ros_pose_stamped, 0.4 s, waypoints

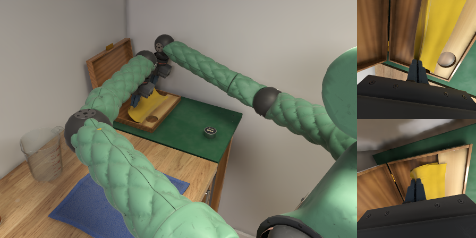R 1078 -323 990, 22 12 -97, -87 -43 -25, 2. L 985 -161 989, 23 11 -97, -87 -43 -25, 2. Base. Camera 15 464 1719, 61 -55 -57, -64 -77 6
right_pose: {position: {x: 1.0782, y: -0.3230, z: 0.9900}, orientation: {x: -0.843, y: 0.522, z: -0.065, w: 0.111}}
right_gripper: {position: 0.0022}
left_pose: {position: {x: 0.9850, y: -0.1613, z: 0.9894}, orientation: {x: -0.844, y: 0.522, z: -0.069, w: 0.107}}
left_gripper: {position: 0.0021}
base: {forward: 0.0000, left: 0.0000, turn_left: 0.000}

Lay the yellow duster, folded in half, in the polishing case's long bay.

right_pose: {position: {x: 1.1170, y: -0.3032, z: 0.9466}, orientation: {x: -0.842, y: 0.520, z: -0.080, w: 0.124}}
right_gripper: {position: 0.0000}
left_pose: {position: {x: 1.0225, y: -0.1421, z: 0.9469}, orientation: {x: -0.840, y: 0.523, z: -0.079, w: 0.122}}
left_gripper: {position: 0.0000}
base: {forward: -0.0002, left: 0.0007, turn_left: 0.001}
